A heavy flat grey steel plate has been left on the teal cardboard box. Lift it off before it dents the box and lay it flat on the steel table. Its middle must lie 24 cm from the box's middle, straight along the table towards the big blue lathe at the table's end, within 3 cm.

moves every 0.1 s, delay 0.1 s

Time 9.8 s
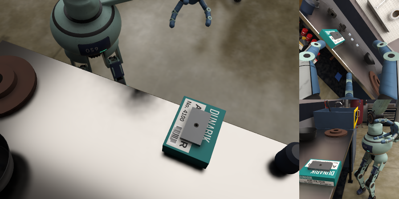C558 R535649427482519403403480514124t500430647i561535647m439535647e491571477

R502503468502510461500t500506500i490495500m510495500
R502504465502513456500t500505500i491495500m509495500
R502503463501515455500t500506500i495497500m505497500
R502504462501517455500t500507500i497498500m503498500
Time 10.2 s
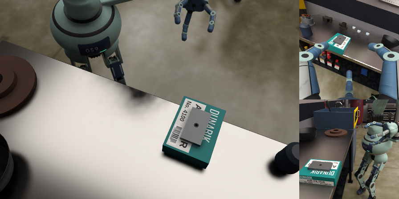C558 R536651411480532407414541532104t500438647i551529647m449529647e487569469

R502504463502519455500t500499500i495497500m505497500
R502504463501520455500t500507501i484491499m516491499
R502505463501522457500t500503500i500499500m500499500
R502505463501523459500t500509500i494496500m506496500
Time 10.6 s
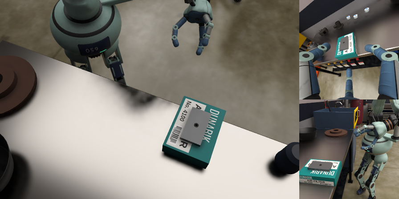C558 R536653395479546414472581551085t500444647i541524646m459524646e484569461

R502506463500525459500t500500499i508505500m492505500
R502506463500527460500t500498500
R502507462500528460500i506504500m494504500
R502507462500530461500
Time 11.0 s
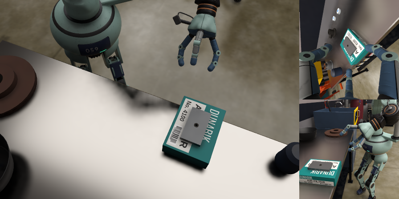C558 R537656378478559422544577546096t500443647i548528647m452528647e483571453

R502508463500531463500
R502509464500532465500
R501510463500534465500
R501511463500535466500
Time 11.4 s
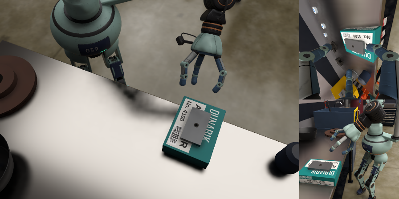C558 R537661362477571433592538509097t500443647i549528647m451528647e485577444

R501513464500536468500
R500514465500538470500
R500516468500537473500
R499518472499534476500
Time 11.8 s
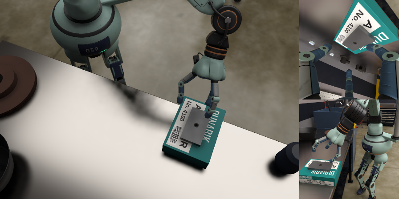C558 R537667347477581446589495455097t500443647i549528647m451528647e487587433

R499517479499529481500
R499515486500523485500
R499512492500515490500
R499507496500509495500
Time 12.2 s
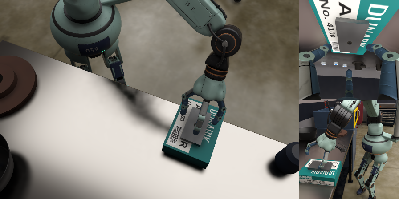C558 R536674341478586453564476427097t500443647i549528647m451528647e489595427

R500503499500504498500
hold
hold
hold
R499501500
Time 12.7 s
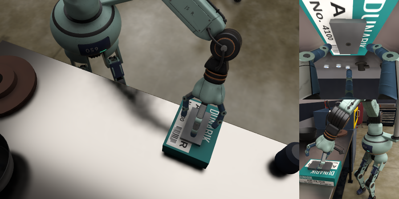C558 R536675340478586454561475425097t500443647i549528647m451528647e489596426

R499503500
R499504499499501500500
R499504499
R499504499
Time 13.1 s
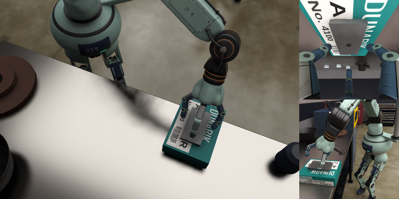C558 R536676340478585453560474424097t500443647i549528647m451528647e489596426

R498504499
R499504499
R499504498
R499505498
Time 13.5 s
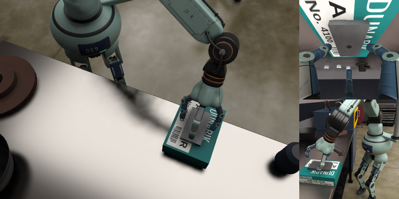C558 R535678340478585453560474424097t500443647i549528647m451528647e489597425

R500505499
R500505499
R499505499
R499506498
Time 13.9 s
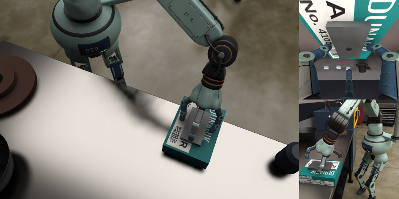C558 R535680339478585453560474424097t500443647i549528647m451528647e489598425

R500500500
hold
hold
hold
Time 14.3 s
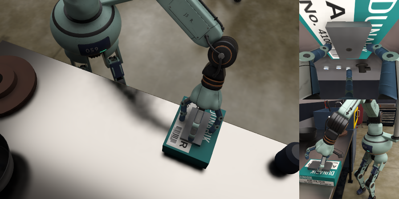C558 R535680339478585453560474424097t500443647i549529647m451528647e490598425

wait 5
R500500501t500513500i490494500m510494500
R500501501
R501501501i490494500m510494500
R501501502t500511500i490494500m510494500
Rt500499500i500499500m510494500
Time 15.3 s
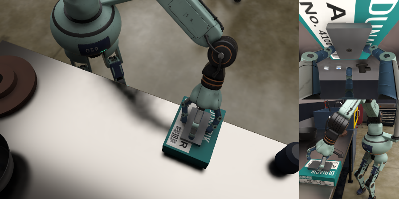C558 R535681339478585453560474424075t500455647i540523647m461523647e490598425

R501501501t500504499i494495499m505497499
R501501501t500512497i483488496m512493496
Rt500522494i473482491m520488491
R500500501t500523494i473481490m521488492
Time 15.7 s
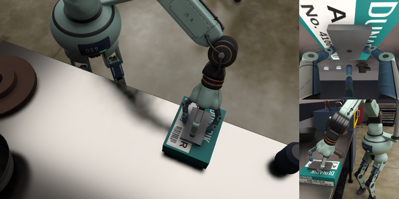C558 R535681340478585453560474424063t500457646i537524647m472516645e490598425

R500500501t500526493i471477488m517490493
R500499501500500499500i473474488m508495497
Ri475471487m503498499
R500496500i477470488m499500501
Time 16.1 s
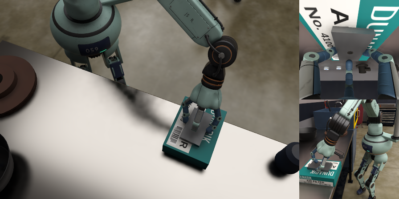C558 R535681340478586453560474424046t500460646i532529646m491505637e490598425

R500493500t500522494i479470489m498501502
R500488500
R499484501t500522494i480471490m498502502
R498483502
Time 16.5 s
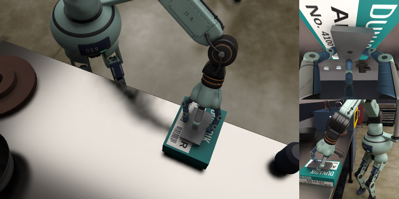C558 R535679340478586453560474425048t500459647i533527647m490506639e489596426

R498482503i480472490
R498486502
R498491502i479472489m500500499
hold
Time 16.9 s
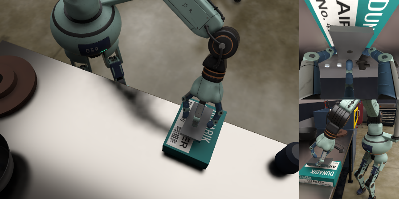C558 R534673341478586453560474425049t500458647i534526647m489507640e487593427

hold
hold
R494497503t500524493i478471489m501499500
R486496506
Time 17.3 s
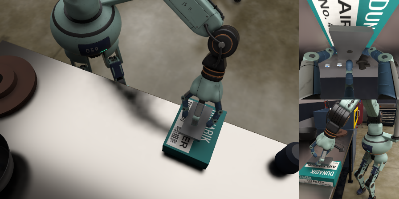C558 R534673341478586453560474425049t500458647i535525647m489507639e487592427

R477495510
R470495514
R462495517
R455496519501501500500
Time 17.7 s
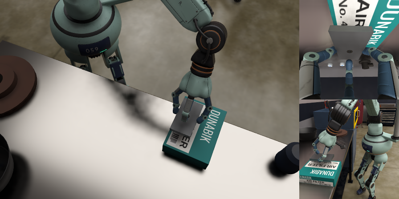C558 R523672346479585453560473425048t500458647i535525647m490506639e478581432

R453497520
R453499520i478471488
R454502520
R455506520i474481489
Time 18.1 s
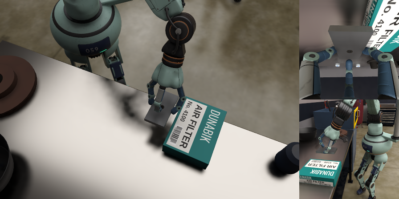C558 R503672355479585453560473425029t500471644i526510643m490506639e466569439

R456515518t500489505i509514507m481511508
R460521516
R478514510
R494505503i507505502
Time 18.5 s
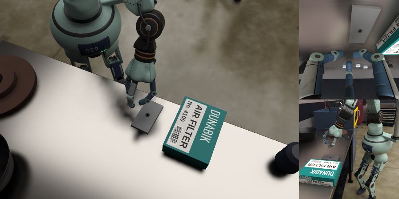C558 R485678363479586453560474424043t500469646i525514646m475514646e460565442

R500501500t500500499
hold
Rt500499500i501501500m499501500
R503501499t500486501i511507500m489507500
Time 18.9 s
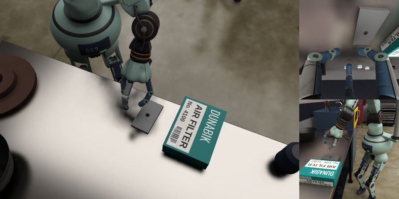C558 R485679363478586454560474424050t500467646i529517647m471517647e460565442

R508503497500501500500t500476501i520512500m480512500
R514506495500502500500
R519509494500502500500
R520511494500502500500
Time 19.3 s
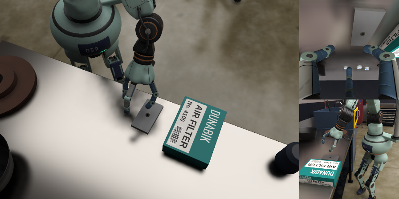C558 R489681361477586454558474423092t500445647i546527647m454527647e464568438

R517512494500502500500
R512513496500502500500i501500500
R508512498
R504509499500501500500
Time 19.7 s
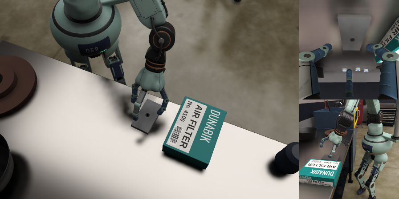C558 R496686359475586455556475421097t500443647i549528647m451528647e469573434

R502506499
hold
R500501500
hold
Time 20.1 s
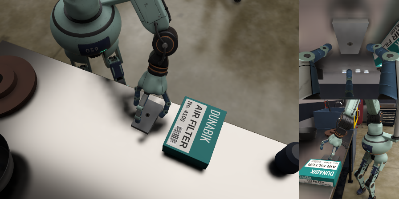C558 R496688359475586455555475421097t500443647i549528647m451528647e470574433

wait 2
R500501499
R500502499
R500503499
R500504498
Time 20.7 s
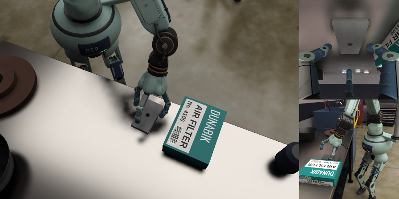C558 R496689358475586455555475421097t500443647i549528647m451528647e471575433

R499504498
R499504498
R500504499
R500505499
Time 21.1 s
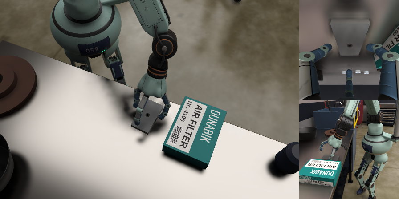C558 R496691358475586455555475421097t500443647i549528647m451528647e471576432

R500505499
R499505498
R499505498
R499505499
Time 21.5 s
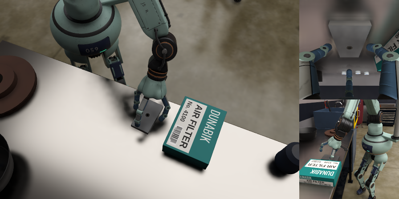C558 R496693357475586455555475421097t500443647i549528647m451528647e472577431

R499505499
R499506499
R500500500
hold
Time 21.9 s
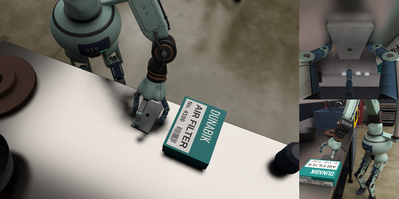C558 R496694357475586455555475421097t500444647i549529647m451528647e472578430

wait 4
Rt500500499
hold
hold
R501500500t500512500i490494500m510494500
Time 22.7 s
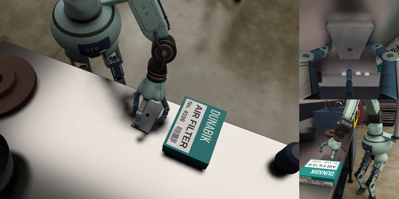C558 R496694357475586455555475421097t500443646i549528647m451528647e472578430

R502501501
Ri490494500m510494500
R501501501t500511500i490494500m510494500
Rt500499500i497498500m510494500
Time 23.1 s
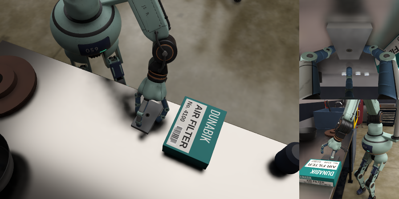C558 R496695357475586455555475421074t500455647i540523647m462522647e472578430

R501501501t500507499i491494498m508495498
Rt500515496i480487494m516491494
R501501501t500524494i472482490m522487490
Rt500522494m518489492
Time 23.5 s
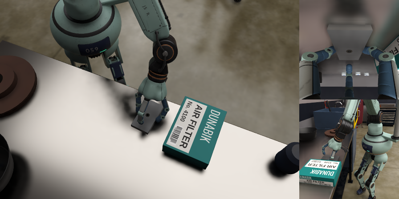C558 R497695358475586455555475421057t500458646i536525646m479512642e473578430

Rt500525494i472477489m513492495
R500499500499500499500i474474489m505497499
Ri476472489
R500497501
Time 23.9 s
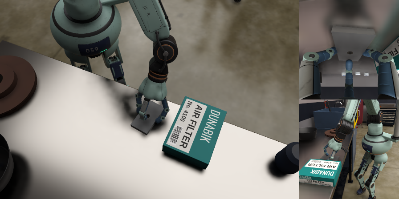C558 R497695358475586455556474421046t500460646i532528646m491505638e473578430

R500494501i478470489m499501501
R500489501
R499485501t500523493i480471489
R498483501
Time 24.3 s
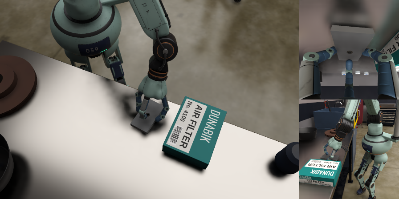C558 R497692358476586455555474421047t500458647i533526646m490506638e471576432

R497482502i480471490m499501501
R497486503
R498491502
R499496501i479471489m500500499
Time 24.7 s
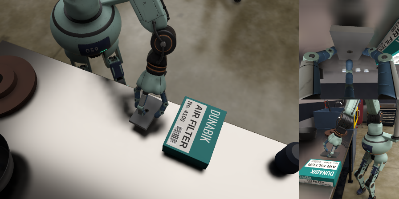C558 R495687358476586454555474421049t500458647i535525647m489507639e469573434

hold
hold
R496496503t500524493i478471488m501499500
R490495505
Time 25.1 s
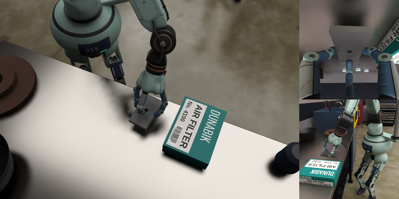C558 R495686359475586454555474421049t500458647i535525647m490506638e469573435

R483494508t500525493i477470488
R477495510
R475500511
R476506511
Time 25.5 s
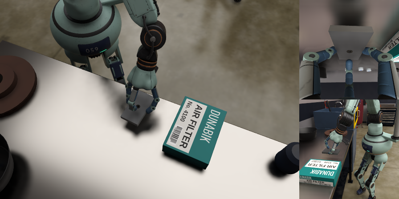C558 R486686363476586454555474421048t500458647i535524647m491506638e464569437

R484511508501500500500i478470488
R492514504
R497512502
R499508501
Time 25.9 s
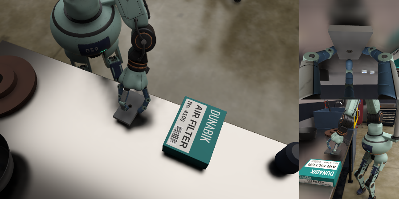C558 R481692365476586455555474421048t500458647i536524647m491505638e463570436

R500505501
R500504501
R500502501
R500501501
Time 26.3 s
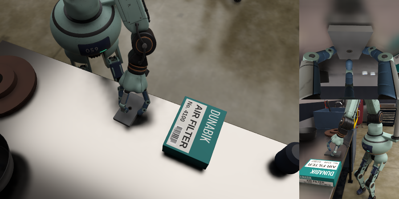C558 R481694365476586455556474421048t500458647i536524647m491505638e464571434

R500500501
R500500501
hold
Ri478470488
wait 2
R499501499t500513497i487485496
Rt500499500i499500500
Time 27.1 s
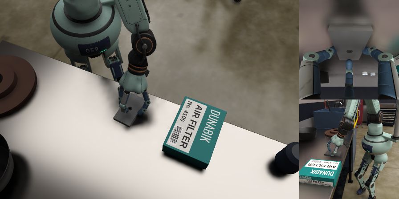C558 R481695365476586455555474421048t500458647i537524647m491505638e465571434

Rt500498500i502501500m498501500
R499500499t500496500i504501500m496502501
R499499498t500490500i509503500m483510505
R500498499t500477499i521509499m464521508
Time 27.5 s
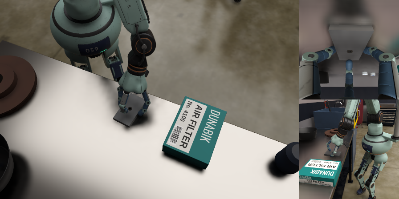C558 R480695364476586455555474421055t500455647i539526647m488507639e464571434

R500495499m463522507
R500492500t500480499i510504499m471517503
R500487501t500494500i501499500m485509500
R501481502t500503500i498498500m493504499
